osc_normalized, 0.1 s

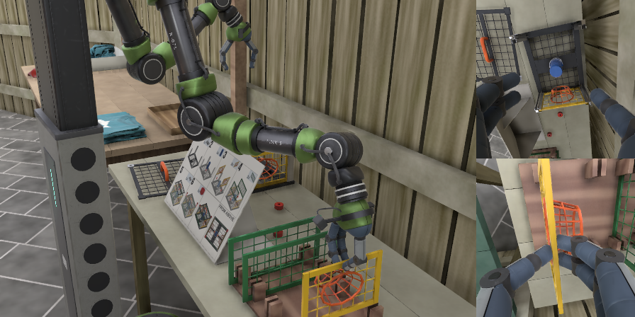R 245 -694 979, 1 12 -99, 9 99 12, 0, tips 0 -10 144, 12 7 146, -12 7 146. L 555 230 1184, 0 0 -100, 94 -34 0, 79, tips 0 49 146, 12 -48 147, -12 -48 147. Base. Camera -407 -1355 1582, 48 79 -38, 86 -52 0

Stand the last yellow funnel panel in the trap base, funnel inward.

[0.062, 0.077, 0.153, 0.000, 0.000, 0.000, 1.00, 0.000, 0.000, 0.000, 0.000, 0.000, 0.000, 0.000, 0.000, 0.000, 0.000, 0.000, 0.000, 0.000, 0.000, 0.000, -0.26, 0.000, 0.000, 0.000, 0.000, 0.000, 0.000, 0.000, 0.000, 0.000, 0.000, 0.000, 0.000]
